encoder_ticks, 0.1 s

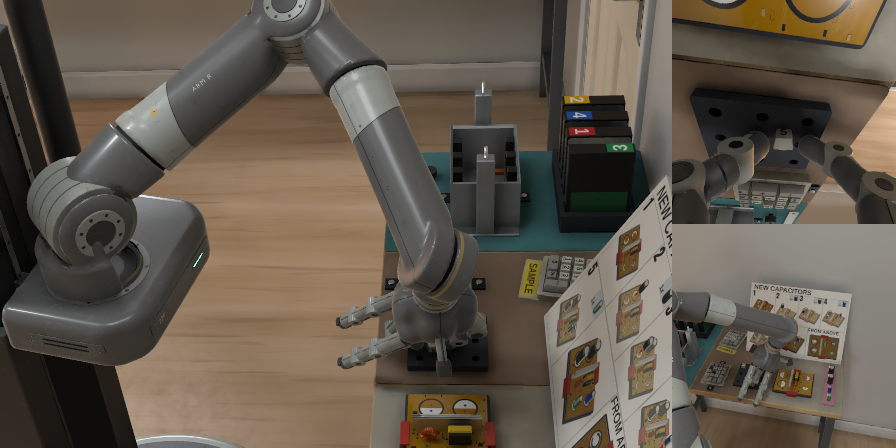R joints -51 60 -70 113 42 104 76, 516 101 37, -14 40 -90, -95 -31 1, 25, tips 0 -25 176, 30 125 157, 0 23 178, -30 125 157. Torso joints 687. Camera 812 -1008 1180, -28 73 -63, 95 30 -7
1467,2725,1248,3337,2531,3231,2913,25,0,-25,176,30,125,157,0,23,178,-30,125,157,687

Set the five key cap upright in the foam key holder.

1466,2726,1248,3337,2531,3230,2914,22,0,-23,176,30,125,157,0,20,178,-30,126,156,687
